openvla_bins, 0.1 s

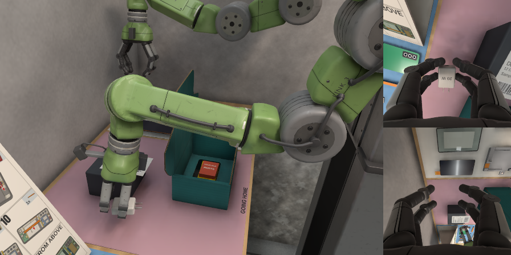R -174 -184 969, -6 93 37, 98 14 -17, 47, tips 18 -32 147, 18 31 146, -18 31 146, -18 -31 146. L -164 163 648, -22 85 48, -5 -50 87, 13, tips 18 17 144, 18 -11 143, -18 -24 146, -18 23 146. Base. Camera 1342, 3 -87 -50

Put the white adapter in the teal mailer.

128 128 128 128 128 128 95 128 128 128 128 128 128 128 128 128 128 128 128 128 128 128 128 128 128 25 128 128 128 128 128 128 128 128 128 128 128 128 128 128 128
